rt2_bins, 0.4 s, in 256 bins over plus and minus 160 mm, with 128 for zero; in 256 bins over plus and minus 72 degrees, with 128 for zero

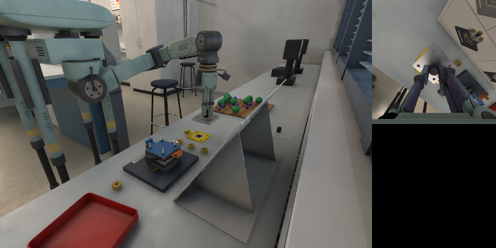R 632 234 134, 0 0 -100, 70 -72 0, 20. Base. Camera 954 -372 386, -52 75 -42, 82 57 -1

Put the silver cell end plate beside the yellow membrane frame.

0 136 198 73 128 128 128 255 128 128 128
